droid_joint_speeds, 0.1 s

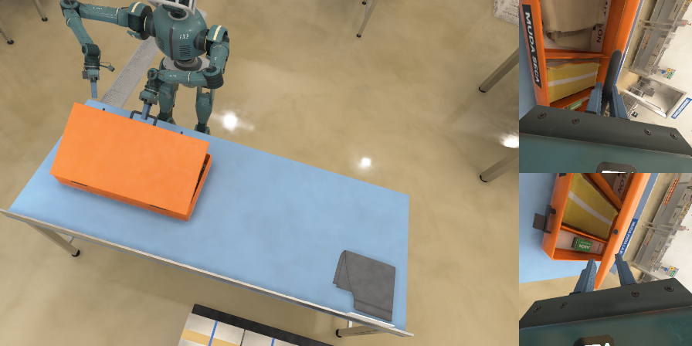R joints 114 74 -113 124 -115 47 -69, 506 -261 303, 70 24 -67, 47 55 69, 35. L joints 103 15 -107 110 42 -81 15, 529 0 280, 82 -1 -58, 58 0 82, 14. Torso joints 446. Base. Camera 1405 623 1599, -50 0 -87, -25 96 14

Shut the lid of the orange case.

[-0.12, 0.08, 0.05, 0.13, -0.46, -0.12, 0.60, 0.68, -0.16, -0.04, -0.12, 0.11, -0.22, -0.08, 0.20, 0.89, 0.000, 0.000, 0.000, 0.00]
